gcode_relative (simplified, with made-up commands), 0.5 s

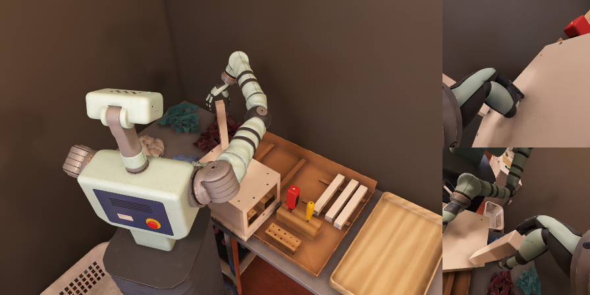R 519 -75 489, 0 0 -100, -50 87 0, 66, tips 12 0 105, 18 78 106, 3 78 105. L 377 -157 245, 35 -24 -91, -75 51 -42, 0, tips 18 -37 67, 15 -38 104, 5 -37 62. Base. Camera -584 -503 1373, 67 27 -69, 29 -95 -9

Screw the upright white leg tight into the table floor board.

T1 G91 G1 X0.0 Y0.0 Z0.0 A0.0 B0.0 C0.0 S50.8
T1 M100 (thumb) 0.2 3.6 0.0
T1 M100 (index) -0.1 -3.6 0.0
T1 M100 (middle) 0.1 -6.1 0.0
